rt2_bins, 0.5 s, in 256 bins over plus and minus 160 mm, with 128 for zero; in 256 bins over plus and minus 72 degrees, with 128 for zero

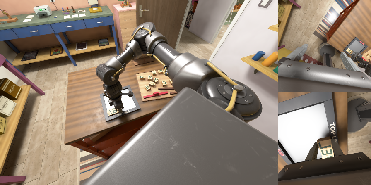R 420 -179 899, 0 0 -100, -94 35 0, 42. L 584 238 1314, 1 0 -100, 0 -100 0, 110. Base. Head -43 53. Camera 88 -51 1491, 45 -41 -79, -68 -73 -1

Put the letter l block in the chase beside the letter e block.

0 128 129 125 128 128 128 175 128 128 128 128 128 128 0 128 128 128 128 128
